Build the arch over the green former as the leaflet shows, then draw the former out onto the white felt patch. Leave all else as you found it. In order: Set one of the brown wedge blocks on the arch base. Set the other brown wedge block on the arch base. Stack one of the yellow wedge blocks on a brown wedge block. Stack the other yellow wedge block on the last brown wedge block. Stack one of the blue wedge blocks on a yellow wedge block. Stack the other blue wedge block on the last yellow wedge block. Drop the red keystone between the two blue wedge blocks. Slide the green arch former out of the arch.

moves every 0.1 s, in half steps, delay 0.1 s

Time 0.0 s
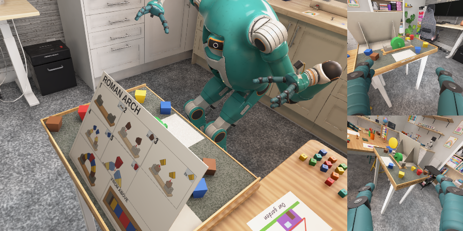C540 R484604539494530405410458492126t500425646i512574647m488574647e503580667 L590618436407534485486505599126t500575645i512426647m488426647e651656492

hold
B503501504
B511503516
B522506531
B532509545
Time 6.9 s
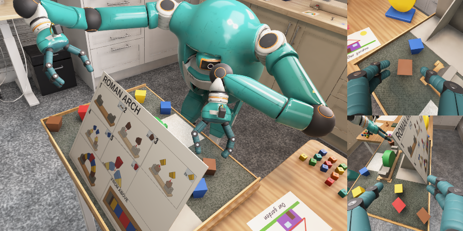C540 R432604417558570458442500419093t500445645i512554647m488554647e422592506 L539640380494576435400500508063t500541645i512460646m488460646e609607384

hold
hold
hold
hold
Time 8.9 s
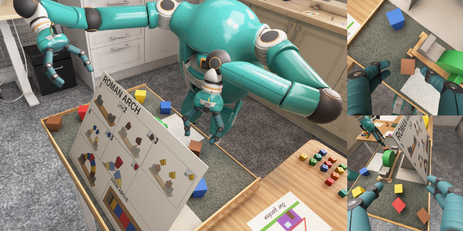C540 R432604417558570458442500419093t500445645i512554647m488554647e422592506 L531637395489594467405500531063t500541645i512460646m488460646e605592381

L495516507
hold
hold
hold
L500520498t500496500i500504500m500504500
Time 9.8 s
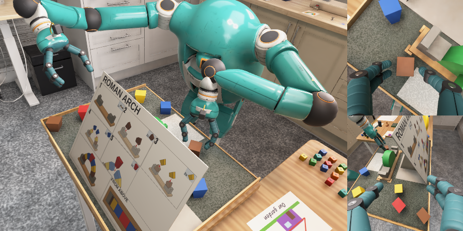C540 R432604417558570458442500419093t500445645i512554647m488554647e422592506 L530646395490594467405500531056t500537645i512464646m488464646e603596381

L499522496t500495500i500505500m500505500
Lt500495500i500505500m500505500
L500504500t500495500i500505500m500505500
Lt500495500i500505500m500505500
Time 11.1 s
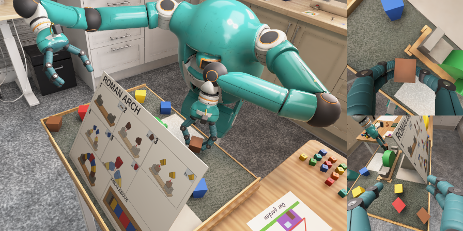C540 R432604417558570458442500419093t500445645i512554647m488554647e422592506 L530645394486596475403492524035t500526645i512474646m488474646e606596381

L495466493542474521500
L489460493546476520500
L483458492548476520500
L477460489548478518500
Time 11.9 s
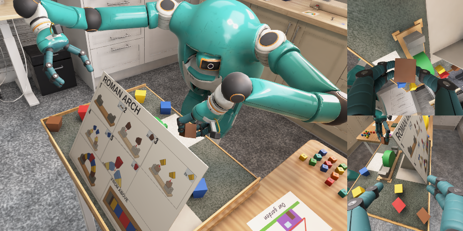C540 R432604417558570458442500419093t500445645i512554647m488554647e422592506 L521629392464587533408471474035t500526645i512474646m488474646e615595383

L460490479552478504500
L464504478550478502500
L468514478548476500500
L478522483544476499500
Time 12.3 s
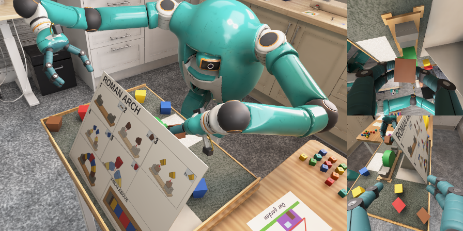C540 R432604417558570458442500419093t500445645i512554647m488554647e422592506 L512627388455569557415485450035t500526645i512474646m488474646e608602382

L487528490536480498500
L495532495522486499500
L496534498510492499500
L498524500
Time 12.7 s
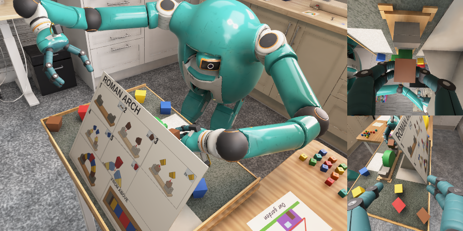C540 R432604417558570458442500419093t500445645i512554647m488554647e422592506 L509633386448555565422499438035t500526645i512474646m488474646e606609383

hold
L500500500500500500500
hold
L500502500
L497514506502504500500
L495524509502506500500
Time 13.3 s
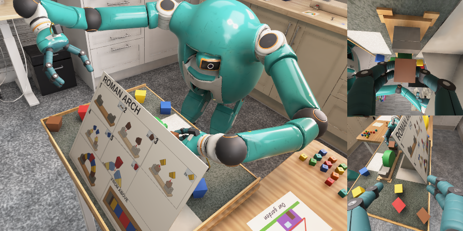C540 R432604417558570458442500419093t500445645i512554647m488554647e422592506 L509635386447554565422500437035t500526645i512474646m488474646e606611384

L495528505502506500500
L500524500
L500518500500500500500
L500512500
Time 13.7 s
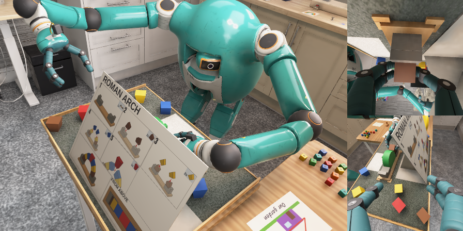C540 R432604417558570458442500419093t500445645i512554647m488554647e422592506 L508640388450553568420501440035t500526645i512474646m488474646e603613384

hold
hold
R486516498501494512500t500504500i500497500m500497500 Lt500489497i500509498m500509498
R472532495503488527500t500512500i500489500m500489500 L500500498t500496499i500503499m500503499
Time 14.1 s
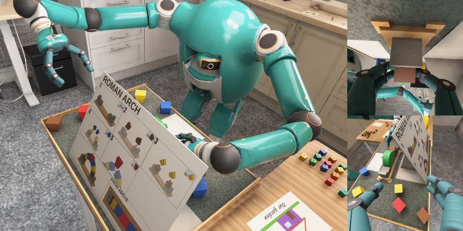C540 R432604417558570458442500419093t500445645i512554647m488554647e422592506 L508642388449553568420501440035t500526645i512474646m488474646e604614385

R466542494505482539500i500489500m500489500 Lt500501500i500499500m500499500
R465546494506480547500t500509500i500489500m500489500 Lt500502500i500498500m500498500
R464544496508480551500t500505500i500495500m500495500 Lt500503500i500497500m500497500
R468540496510482552500t500493500i500499500m500499500 Lt500504500i500496500m500496500
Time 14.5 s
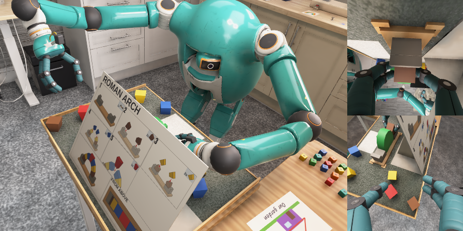C540 R425613416542584467454489412071t500456645i512544647m488544647e423590501 L508642387449553568420501440038t500528645i512472646m488472646e603614385

R470540496512482550500t500501500i500494499m500494499 L500498500t500507500i500494500m500494500
R472540497516482550500t500503500i500498500m500498500 L500494500
R472542497518482551500t500510500i500494500m500494500 L505482495
R474544495518480551500t500502500i500501500m500501500 L514470486
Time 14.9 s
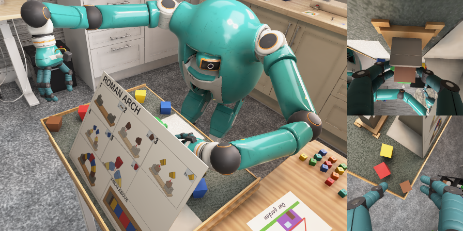C540 R417622416512597480473484405066t500456645i512539646m488539646e425587497 L508641387449553568420501440049t500534645i512467646m488467646e603614385

R476550497520480547500t500501500 L530456469
R476552497521480545500t500498500 L548448455
R482552496520482537500e513508479 L567448444i500499500
R490548497517486528500e510508483 L580456437
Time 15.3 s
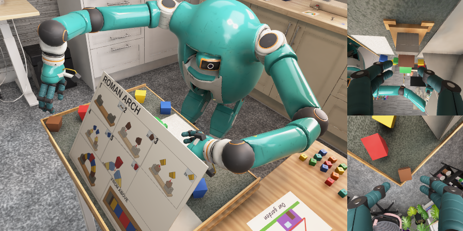C540 R411633415478597494493492401063t500459645i512540646m488540646e427588493 L515633381449554567420501439052t500535645i512466646m488466646e606609383

R496528500510492517500 L589464434
L592474439
R500498500 L581478445
L566486456500502502500
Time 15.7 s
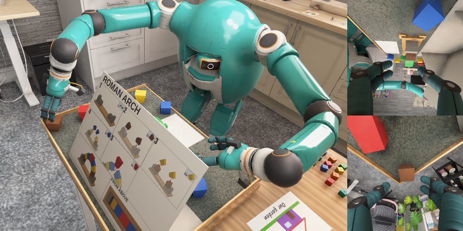C540 R409639415465594500500500400064t500459645i512540646m488540646e429589490 L533625367449553567420501439052t500535645i512466646m488466646e612602383

L537492474
hold
hold
hold
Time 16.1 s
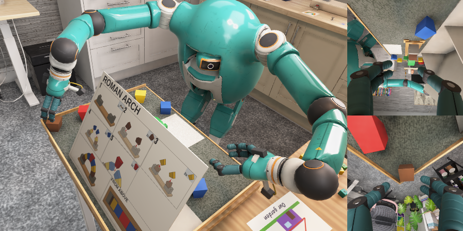C540 R409639415465594500500500400064t500459645i512540646m488540646e429589490 L542622360449553568420500440052t500535645i512466646m488466646e613600383

hold
hold
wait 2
R500524496500498500500t500505500i500495500m500495500
R499546492502496502500
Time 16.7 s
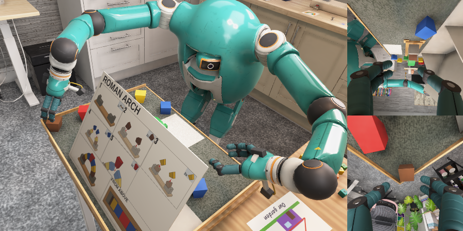C540 R409639415466594500500500400064t500459645i512540646m488540646e429589490 L542623361449553568420500440052t500535645i512466646m488466646e613600383

R497550494t500505500i500495500m500495500
R497540496t500505500i500495500m500495500
R496532500t500505500i500495500m500495500 L500500500
R496524500t500505500i500495500m500495500
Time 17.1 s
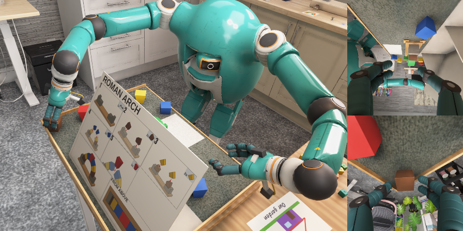C540 R409649414465594500502501400054t500464646i512535646m488535646e430594489 L542623360449553568420500440052t500535645i512466646m488466646e613600383

Rt500505500i500495500m500495500
R500504500t500505500i500495500m500495500
R500500500t500505500i500495500m500495500
Rt500505500i500495500m500495500
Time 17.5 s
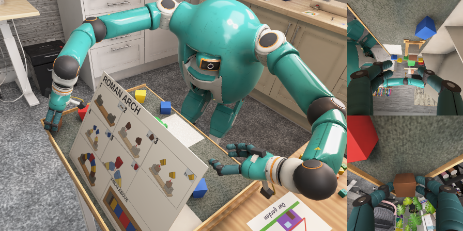C540 R408652414465594500502501400042t500470646i512529647m488529647e430596489 L542623360449553568420500440052t500535645i512466646m488466646e613600383

Rt500502500i500495500m500495500
Rt500504499i500498499m500498499
R500498500t500510497i500494498m500494498
R500482500496502498500t500516495i500490497m500490497
R504462500493506491500t500516495i500489497m500489497
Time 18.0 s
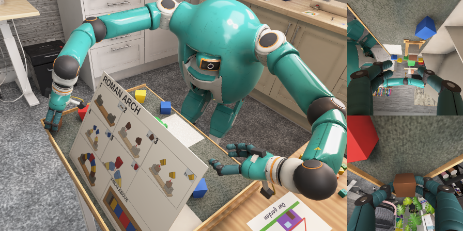C540 R408651414465594500502501400036t500473645i512526646m488526646e430596489 L542623360449553568420500440052t500535645i512466646m488466646e613600383

R518448502486514480500i500488497m500488497
R538444505480520469500
R560446505475524461500
R578452507473528454500e479496544
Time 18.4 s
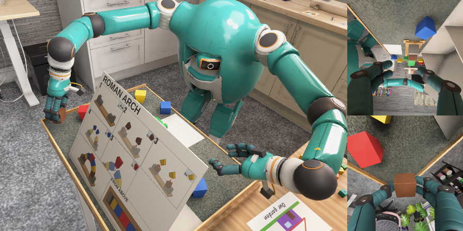C540 R415640414481598491489489401035t500474645i512526646m488526646e427593493 L542623360449553568420500440052t500535645i512466646m488466646e613600383

R592456509472528452500
R600458510472526450500
R607464511474524448500
R613468512476522447500
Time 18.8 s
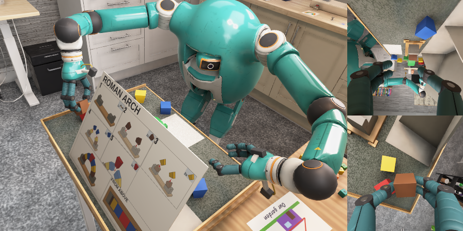C540 R436631416512595471463477410035t500474645i512526646m488526646e423594503 L542623361449553568420500440052t500535645i512466646m488466646e613600383

R617476512479522445500
R615484514481524445500
R615498514481526445500
R611512512483526445500
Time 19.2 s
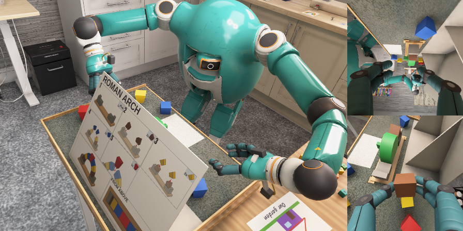C540 R461626418539578452440482422035t500474645i512526646m488526646e421602513 L542623360449553568420500440052t500535645i512466646m488466646e613600383

R596528510486524452500
R574538507489522460500
R546544506491516473500
R520544502496508485500
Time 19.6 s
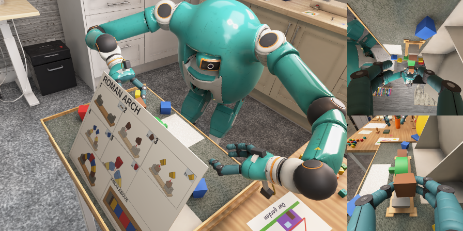C540 R481631419551558436424497436035t500474645i512526646m488526646e423616522 L542623360449553568420500440052t500535645i512466646m488466646e613600383

R506530501499502494500
hold
hold
hold
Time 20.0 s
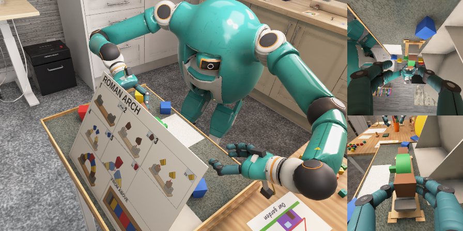C540 R482636420553554435422500437035t500474645i512526646m488526646e425622525 L542623360449553568420500440052t500535645i512466646m488466646e613600383

R504514500
R506526499502498500500
R504528499
R502524500
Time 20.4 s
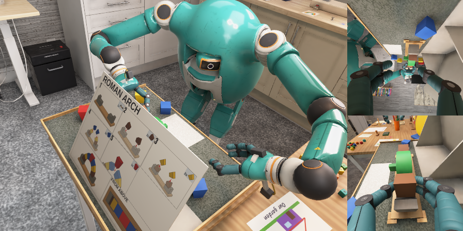C540 R483639419553555436423500437035t500474645i512526646m488526646e425623525 L542623361449553568420500440052t500535645i512466646m488466646e613600383

R500518502
R500512502
hold
hold
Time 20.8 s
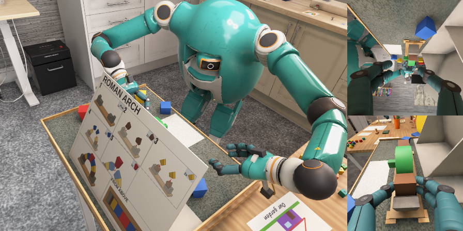C540 R483643420553555436423500437035t500474645i512526646m488526646e426625526 L542623361449553568420500440052t500535645i512466646m488466646e613600383

hold
Rt500508498i500494499m500494499
R500498500t500500499i500499500m500499500
Rt500498500i500501500m500501500
Rt500497500i500503500m500503500
Rt500497500i500504500m500504500
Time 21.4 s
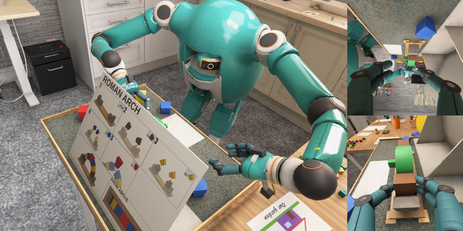C540 R483643420553555436423500437038t500472645i512527647m488527647e426625526 L542623360449553568420500440052t500535645i512466646m488466646e613600383

Rt500492500i500508500m500508500
Rt500488500i500511500m500511500
R498496500
R495486505502498502500i500506500
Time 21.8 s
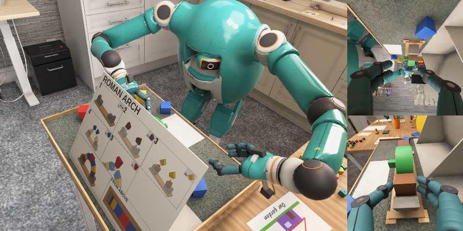C540 R483643420553555436423500437052t500465645i512534647m488534647e426625526 L542623361449553568420500440052t500535645i512466646m488466646e613600383

R493474511501494506500e488470501
R489462521502486514500
R484454532505476523500m500501500
R483456554509466529500
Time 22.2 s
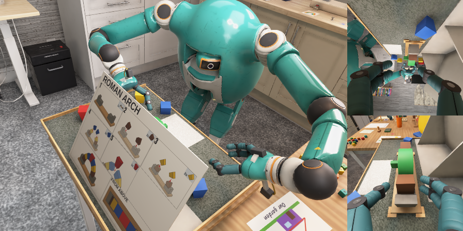C540 R481638422553559439426497433064t500459645i512539647m488539647e424619526 L542622360449553568420500440052t500535645i512466646m488466646e613600383

R483458574510460533500
R483464589512458534500
R484474597514458532500
R488494599516458532500
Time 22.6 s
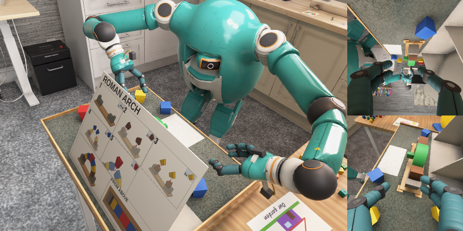C540 R477629438551575458449487415064t500459645i512540647m488540647e420606528 L542623360449553568420500440052t500535645i512466646m488466646e613600383

R493512594520458531500
R496528582521460527500
R498540566519462523500
R503548541518466518500
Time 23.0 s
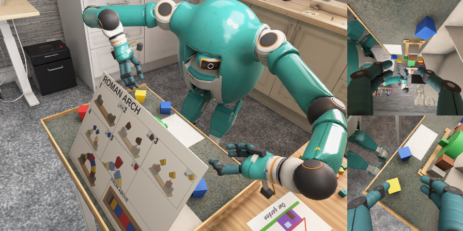C540 R475631458542589483480491402064t500459645i512540647m488540647e419598533 L542623361449553568420500440052t500535645i512466646m488466646e613600383

R506544517514474514500
R503526504507486507500
hold
R500502500
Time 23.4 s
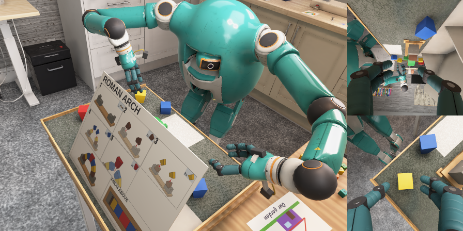C540 R476639464534594500500500400064t500459645i512540647m488540647e419601528 L542623360449553568420500440052t500535645i512466646m488466646e613600383

hold
R500504500t500504500i500496500m500496500
R500520498t500505500i500495500m500495500
R502540498500498500500t500505500i500495500m500495500
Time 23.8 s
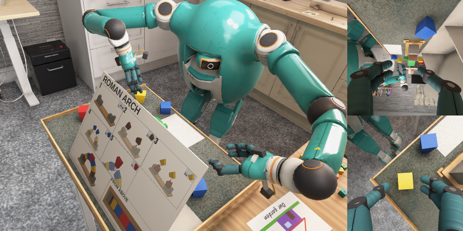C540 R476640464534594500500500400063t500459645i512539647m488540647e419601528 L542623360449553568420500440052t500535645i512466646m488466646e613600383

R504544499t500505500i500495500m500495500
R504538499t500505500i500495500m500495500
R504530500500500500500t500505500i500495500m500495500
R504522500t500505500i500495500m500495500
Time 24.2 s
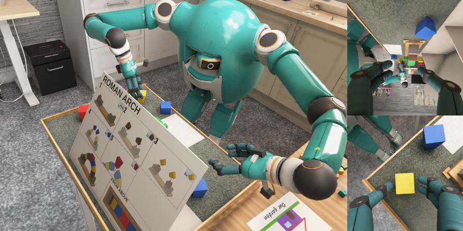C540 R477648464535594500501500400051t500466645i512533647m488534647e420606528 L542623360449553568420500440052t500535645i512466646m488466646e613600383

R502512500t500505500i500495500m500495500
Rt500505500i500495500m500495500
Rt500505500i500495500m500495500
Rt500505500i500495500m500495500
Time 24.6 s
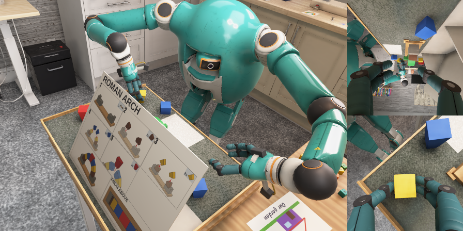C540 R477651464535594500501500400039t500472645i512527647m488527647e420607528 L542623360449553568420500440052t500535645i512466646m488466646e613600383

Rt500502499i500498499m500498499
Rt500508498i500494498m500494498
R500496500t500514496i500489497m500490497
R500482500498502498500t500516495i500488497m500489497
R500464498497508496500t500516495i500488497m500488497
